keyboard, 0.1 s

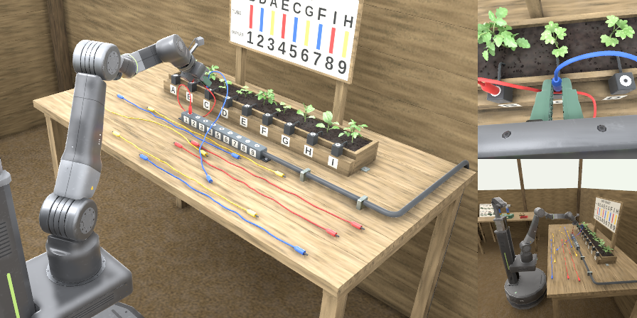R -92 749 1850, 48 72 50, 72 0 -70, 11. Base. Camera 866, 2 50 87, 100 -4 0

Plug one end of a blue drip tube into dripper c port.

> d2 w1 x10
